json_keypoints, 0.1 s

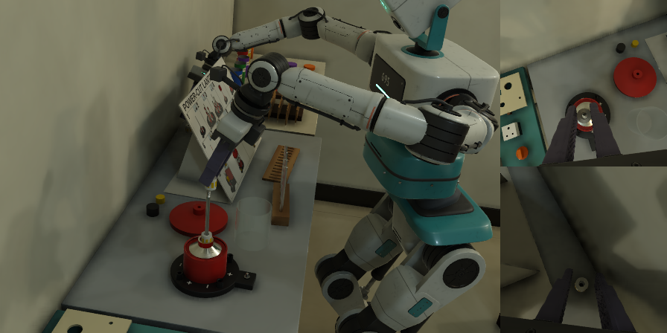R 595 -472 52, 42 32 -85, 60 -80 0, 36. L 596 264 255, 35 -20 -92, -50 -86 0, 21. Base. Camera 700 1246 819, -16 -86 -48, -99 15 7
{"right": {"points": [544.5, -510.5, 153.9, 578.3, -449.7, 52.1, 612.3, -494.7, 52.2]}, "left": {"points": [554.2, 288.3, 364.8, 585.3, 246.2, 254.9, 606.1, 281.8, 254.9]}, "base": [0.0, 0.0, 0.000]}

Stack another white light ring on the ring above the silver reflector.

{"right": {"points": [544.2, -510.2, 154.4, 578.1, -449.5, 52.7, 612.1, -494.4, 52.8]}, "left": {"points": [557.1, 287.4, 356.6, 594.1, 254.5, 246.9, 604.2, 271.8, 246.9]}}
